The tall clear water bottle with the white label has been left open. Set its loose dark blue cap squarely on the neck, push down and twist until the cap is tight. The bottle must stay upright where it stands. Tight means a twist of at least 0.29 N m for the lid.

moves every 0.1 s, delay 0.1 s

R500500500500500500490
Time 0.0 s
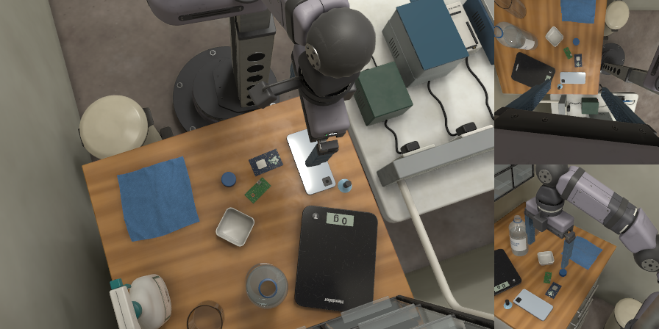C579 R523677302500600499482501598128e492639364

R496504494498497501500
R489509485496493502492
R481513478494489504500
R476517474492486505493
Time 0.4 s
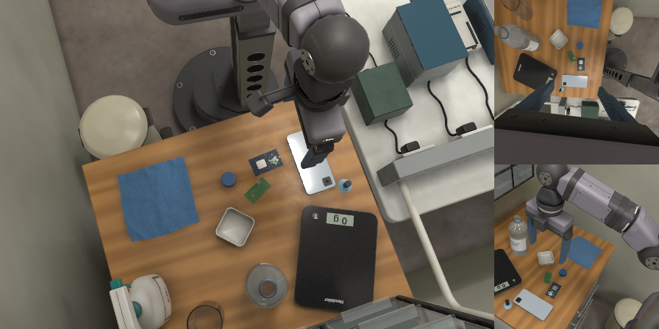C579 R520680298498600495475504597110e491637365

R474518474490484505500
R473516477490484506492
R474514479490484506500
R475513481490484506493
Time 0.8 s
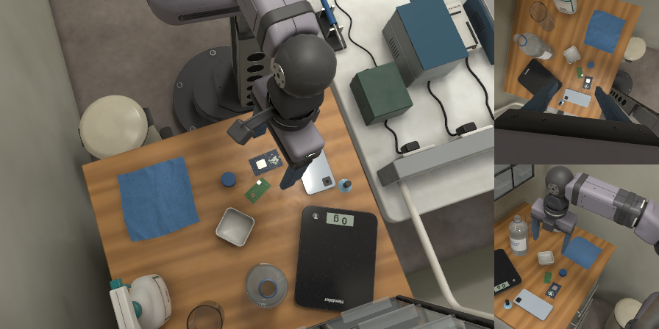C579 R509687288492598481453513587095e485628370

R476512483489484505500
R477511486489484505492
R477510487489485505500
R480510488489485505492
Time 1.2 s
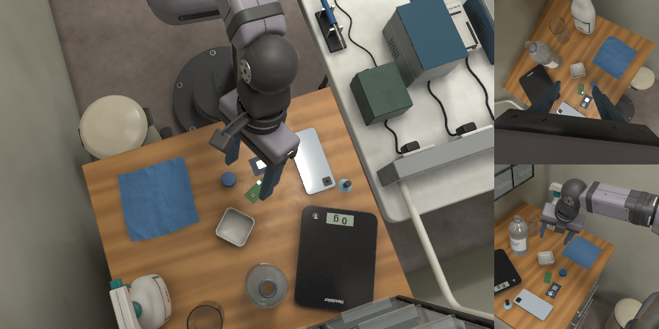C579 R499692281492593464432521570080e479621377

R481509490489485504500
R483509492488485504493
R484509493488485505500
R486511495488485505492
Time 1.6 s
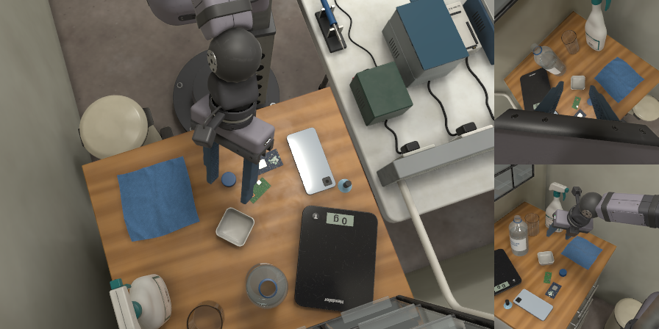C579 R491697277496585447417526549065e474615384

R488512496489485504500
R489513497489485505500
R490514498489485505500
R492516500490485505500
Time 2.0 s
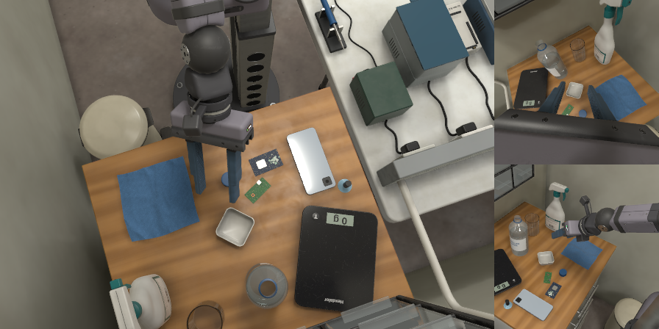C579 R485702275503575433406526524057e470612388

R493518502490484506500
R495520504491484506500
R496523506491484506500
R497525508492483506500
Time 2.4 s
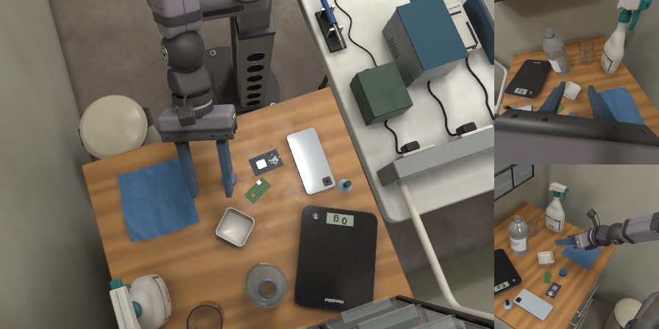C579 R483710277514565426402519497057e467613387

R498527511492483505500
R500529514492483505500
R502532518492483504500
R504532521492483503500
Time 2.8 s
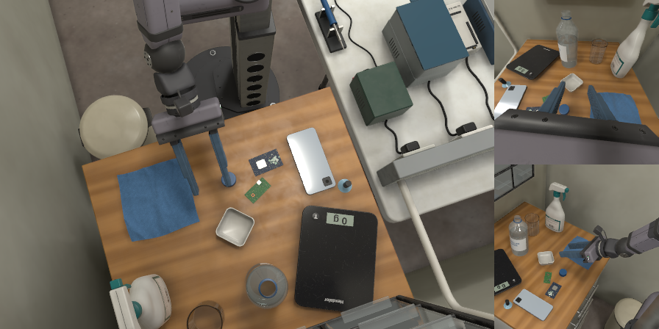C579 R482722282529558424405509471057e463617380

R504530523492484502500
R505527524492485501500
R506521523493488499500
R505514520494491498500
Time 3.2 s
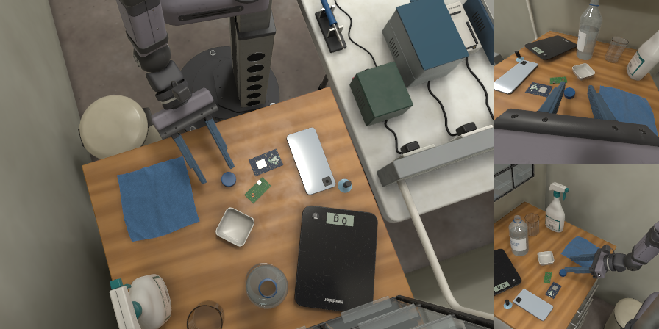C579 R484735292545550426414502449057e457625369

R503507513496494499500
R502503506
hold
hold
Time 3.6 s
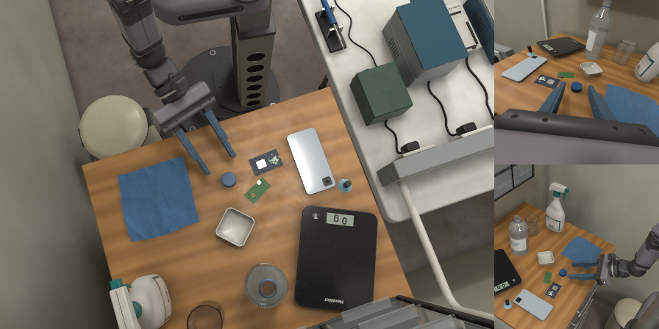C579 R485738297551546427418500443057e453630365

R500501498
R503504493499500500500
R507509488499500499500
R509511485499500499500
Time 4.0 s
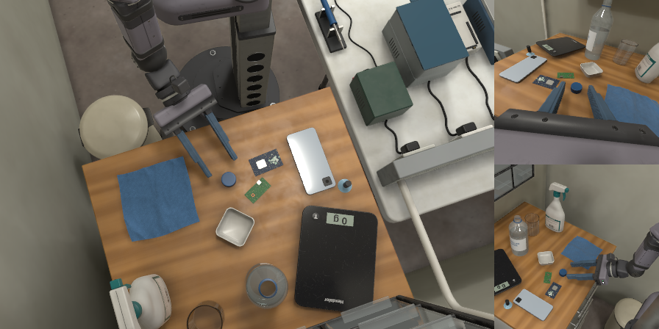C579 R486739295551545427418500443057e453631364

R509511485499500499500
R508510487499500499500
R506509489
R505507492499500500500
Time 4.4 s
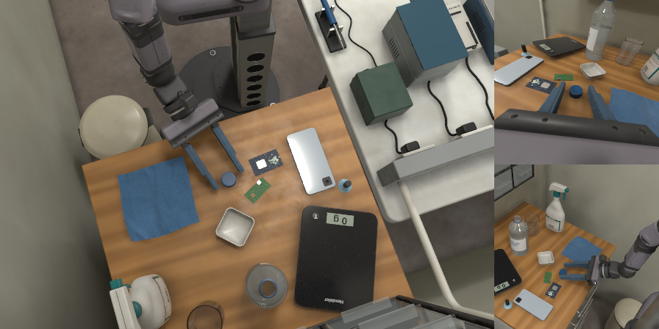C579 R490744289552543426418501443057e455637358

R504505495
R502502498499501500500
hold
hold
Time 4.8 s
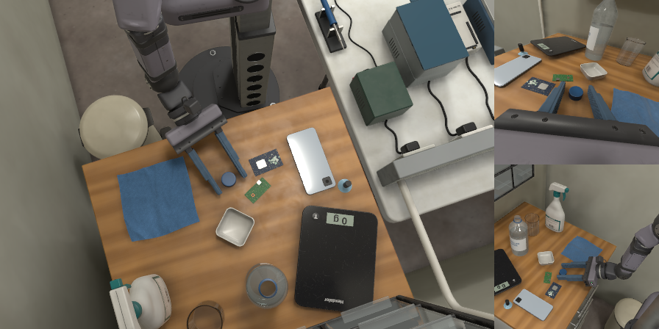C579 R491745287551542425417500444057e457640356

hold
R500500500500500500460
R500500500500500500460
R500500500500500500460
R500500500500500500490
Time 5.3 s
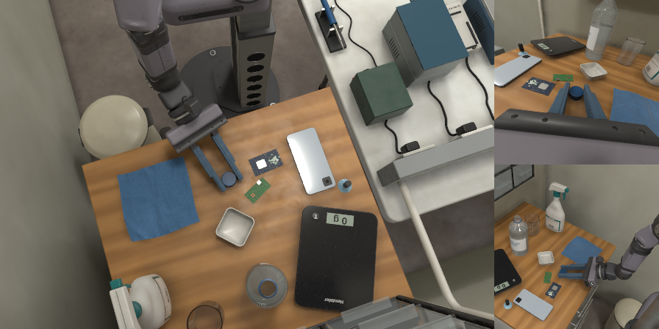C579 R491745287551542425417500444033e457640356

R500493499500499500490
R499481498500499500490
R499467493500499500500
R499456487500498499500
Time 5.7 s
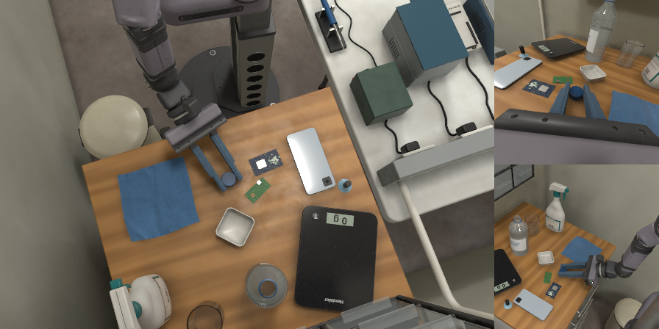C579 R491742287552542426418500443032e457637358

R500450480499496499500
R500450474497495498500
R500452469496494497500
R501454465496494496500
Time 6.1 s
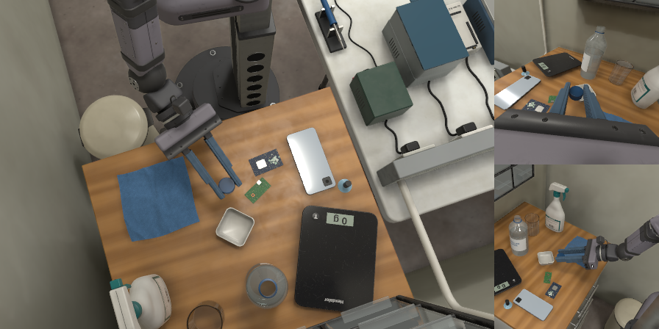C579 R491722279556540428421500439032e456627368

R503458462496494496500
R505461460495494496500
R507463457495493496500
R509466455496493496500
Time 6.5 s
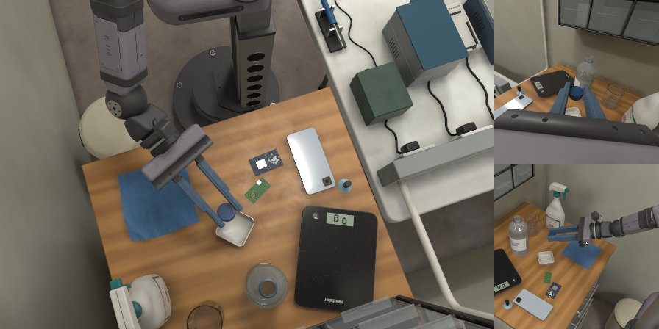C579 R493703263565533431427500431032e455627367

R513472457496495495500
R517479461496496495500
R518486468496497496500
R517492476496499496500
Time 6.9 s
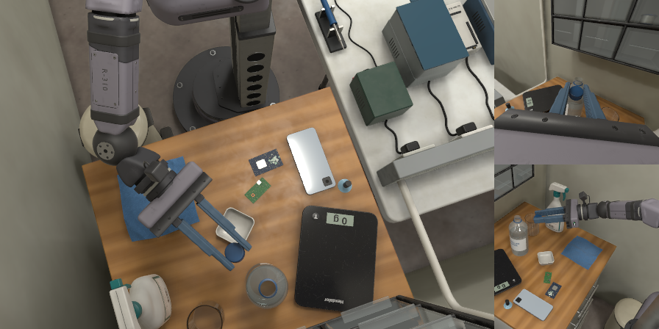C579 R498691245573525436434500425032e455638358

R513497485
hold
hold
hold
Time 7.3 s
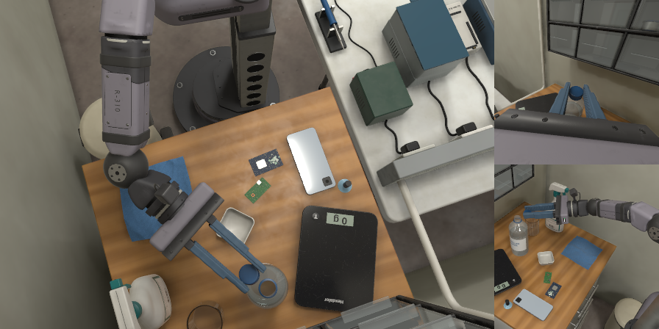C579 R503689238574521436435500424032e457645354

hold
R509505493500499500508
R518510487
R519509486
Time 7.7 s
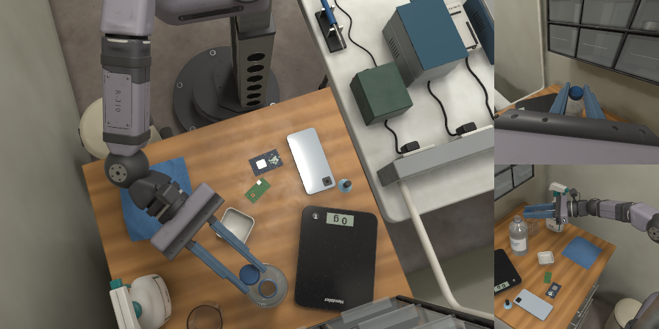C579 R504690237575521437435500424033e457647353

R514504488
R510500492
R507500494
R504502496
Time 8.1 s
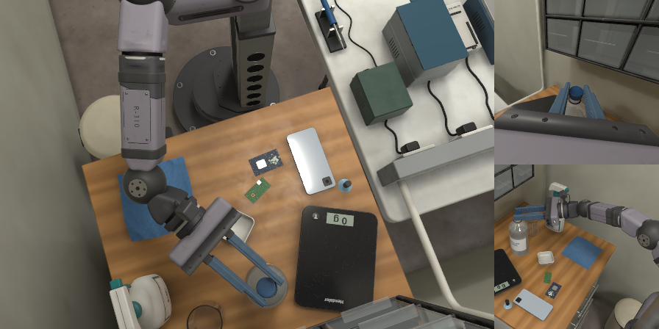C579 R511692232575521437435500424033e461654350

R502503498
R500504500501500501500
R499504501501500502500
R499504500502500503500
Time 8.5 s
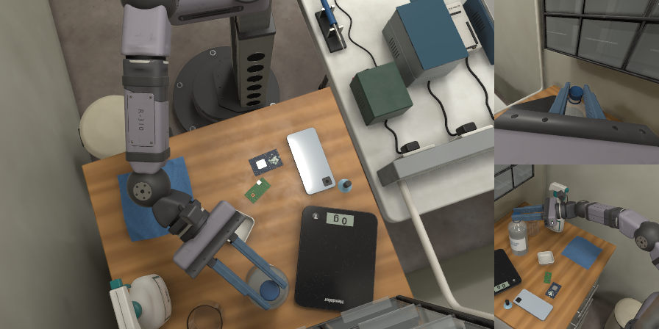C579 R512694231575521437435500424033e461655349

R500504500503501503500
R500504500
R500503500501500502500
R500504500
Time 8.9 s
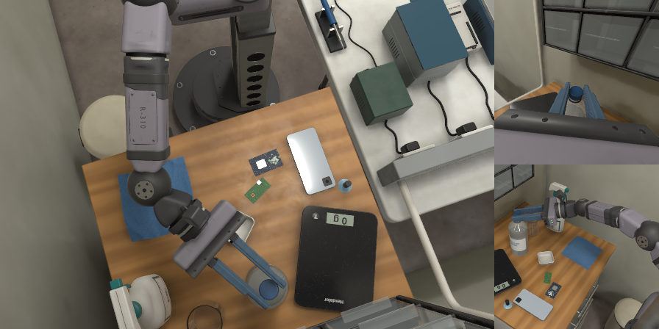C579 R512695231573526437435500424033e461654349

hold
R501503499501500500500
R501503499
hold
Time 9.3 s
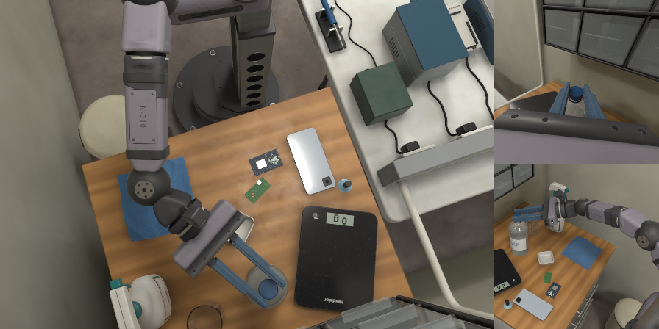C579 R511695232573527437435500424033e461654349

R500501499
hold
hold
hold
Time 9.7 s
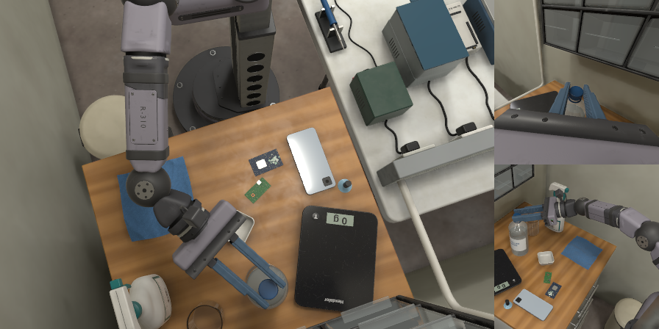C579 R511695231573528438435500424033e461654349

R500500500
hold
hold
hold
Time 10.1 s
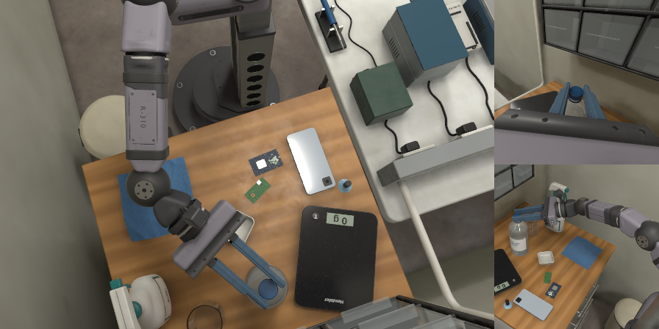C579 R511695232573528438435500424033e461654349

R500500499500500500515
hold
hold
R501501500497499496500
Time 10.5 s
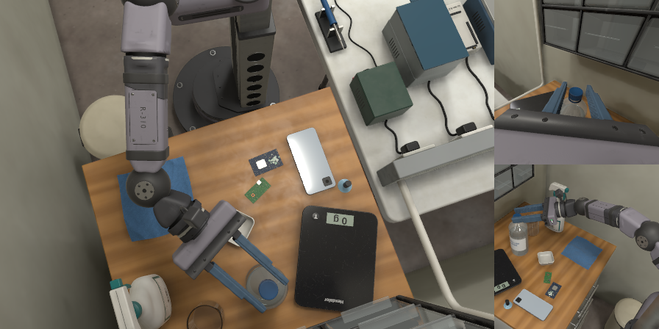C579 R511695231573528438435500424048e461654349

R503504500492499490500
R502506498490499489500
R502504497492499492500
R501501499496499495500
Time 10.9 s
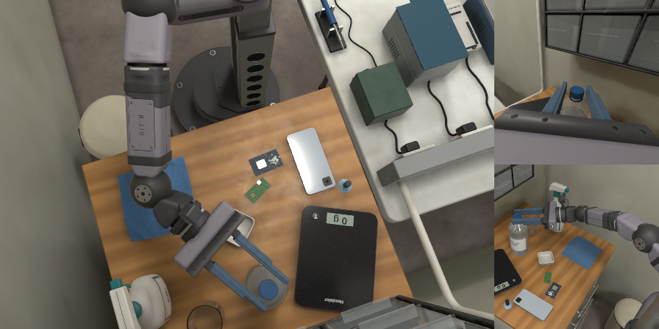C579 R512696231576514437436500423048e461659348

R501500500
R500500500
hold
R500500500500500500460
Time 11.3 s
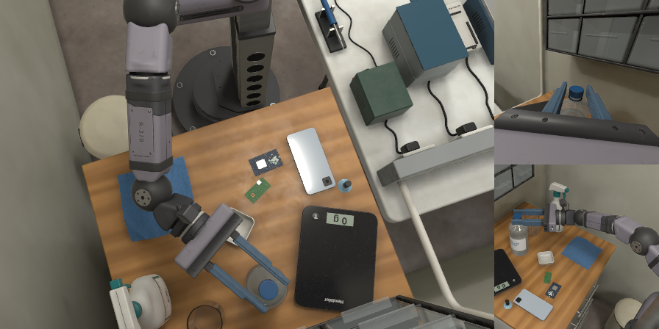C579 R512697231577508437437500423048e460663347

R500500500500500500460
R500500500500500500463
hold
hold
R500504500500501501500
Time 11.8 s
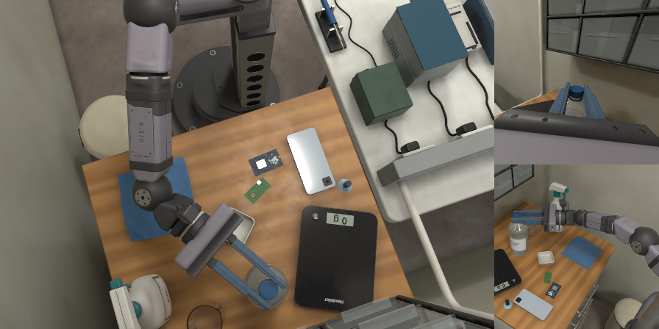C579 R512697231577508437437500423033e460663347

R499510500501503502500
R499513500502508502500
R498514499502514502500
R498515499503519502500
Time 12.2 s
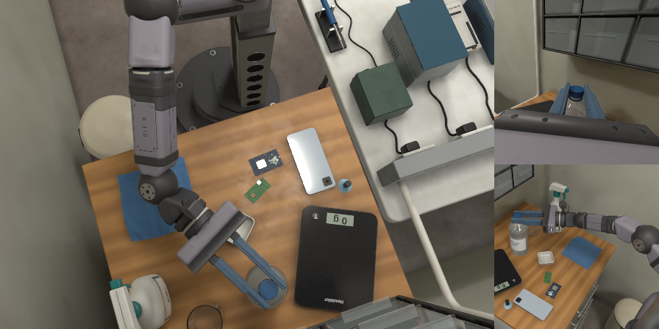C579 R512697230572508431430500428032e462659348

R497516499503523502500
R497517499503524502500
R497517500504523502500
R497517500504522502500
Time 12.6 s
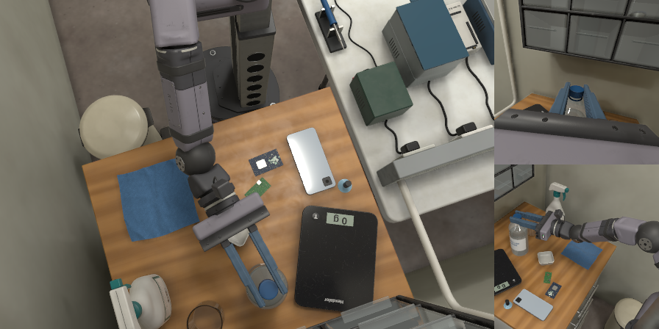C579 R511696229545508411411500455032e470647353

R497517501504522501500
R497517501504522501500
R498517501504523501500
R498517502504523501500
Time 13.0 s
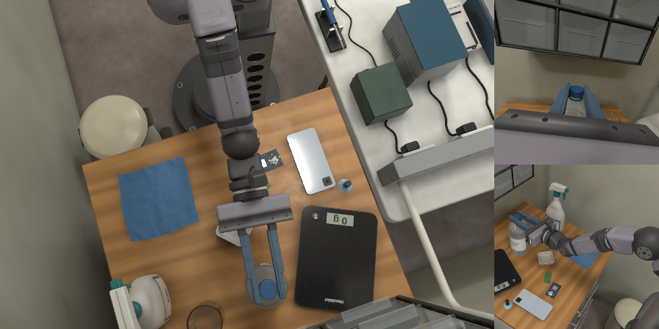C579 R509696229514508401401500486032e481644356

R498516502503523501500
R498516502503523500500
R498515502504523500500
R499515502504521500500
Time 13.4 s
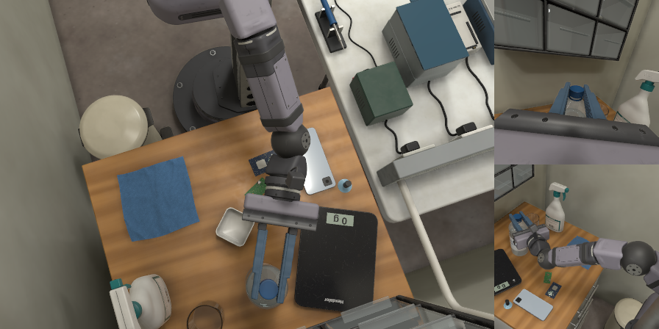C579 R507697229480508402402500520032e492651357

R500510502502514500500
R502503502501506500515
R501501502501501500500
hold
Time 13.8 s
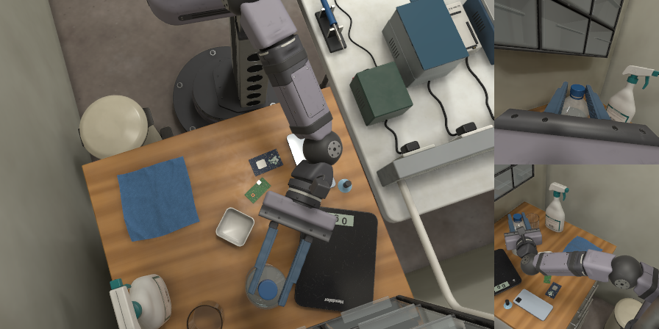C579 R507697230463508407407500537048e499661357

hold
hold
hold
hold
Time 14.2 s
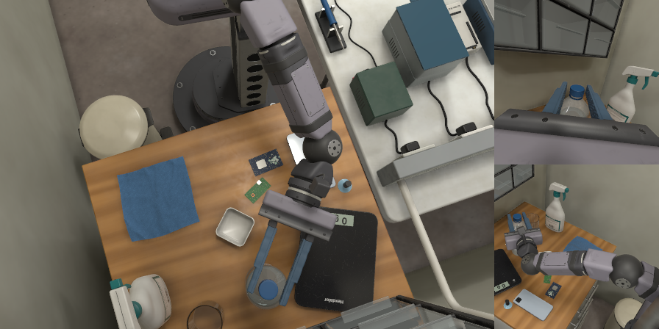C579 R507697230463509407407500537047e499660357

R500500500
hold
hold
R500500498500493500500
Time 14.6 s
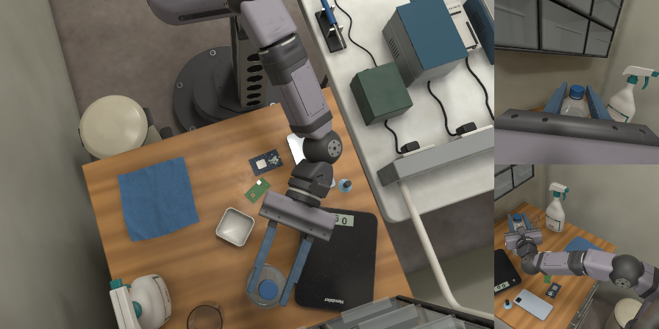C579 R507697230463509407407500537047e499660357

R501499497499485500500
R500499498500479499500
R502501500501477500500
R504502501501476500500
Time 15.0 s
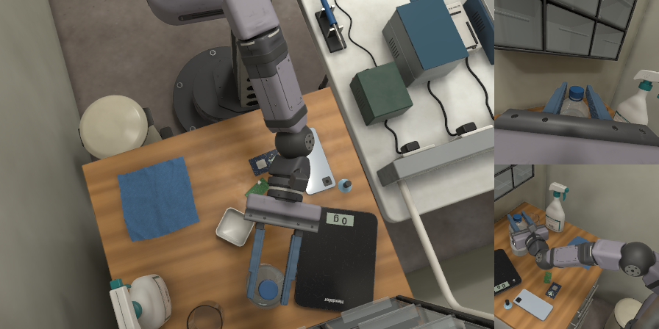C579 R508696229486508401401500514048e493651357

R505502500500476500500
R504500500500477500500
R504500500500477500500
R504500501500477500500
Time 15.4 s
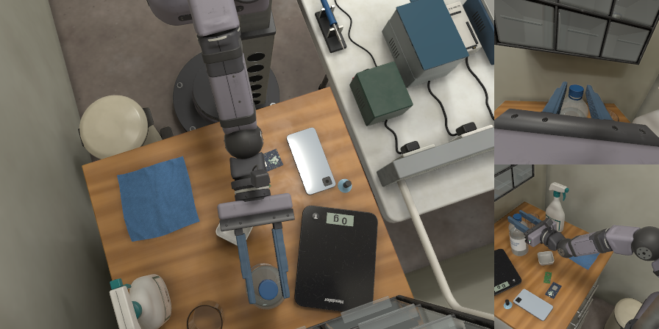C579 R509697229520508402402500480048e481644357

R504500501500477500500
R505499501500476500500
R505499501499475500500
R505500502499474500500
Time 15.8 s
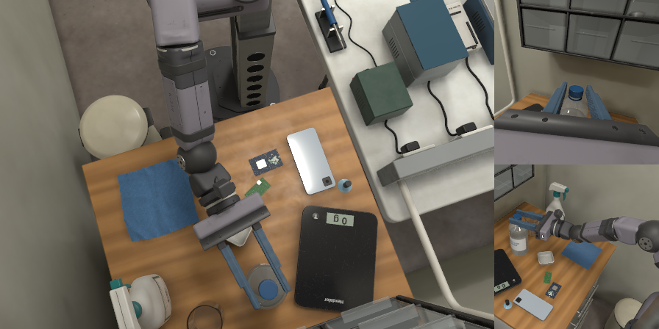C579 R511697229552509415414500448048e470646353

R504501503500476500500
R503501503501480500460
R502501503501488500460
R501501502500495500460
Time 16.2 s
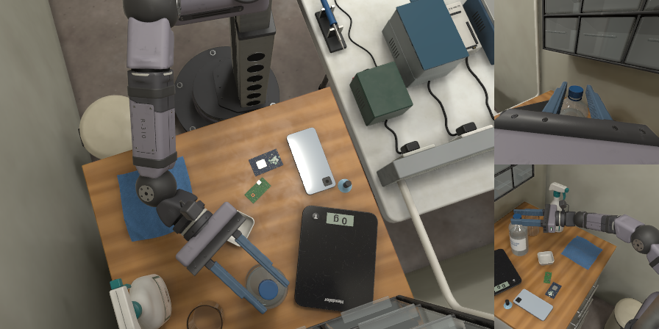C579 R512697230576509435435500424047e461660348

hold
hold
R501500500500500500460
R500500500500500500490
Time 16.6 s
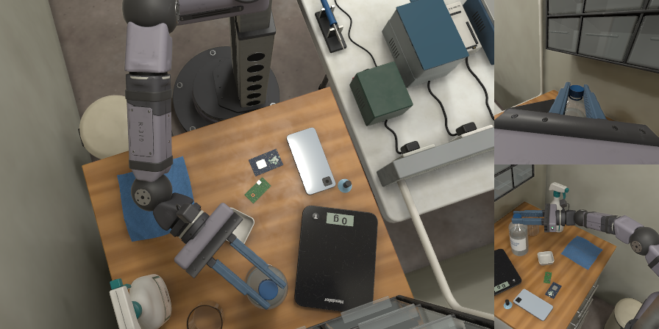C579 R512697231577509437437500423033e460663347

R500504500501501500490
R500510499502503501490
R500513498502509501500
R499514498502515501500
R498515497503520502500
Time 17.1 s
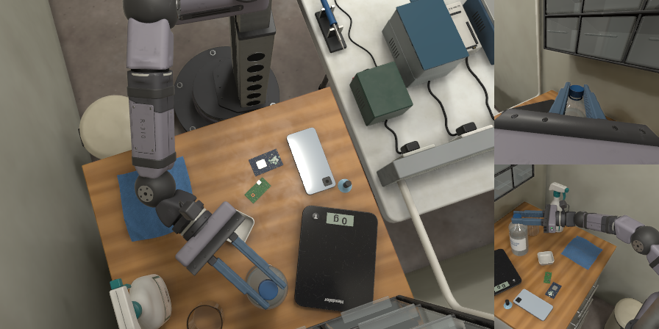C579 R512697231573508432432500427033e462659348

R498516497503523502500
R497516498503524501500
R497516498503524501500
R497517499504523501500
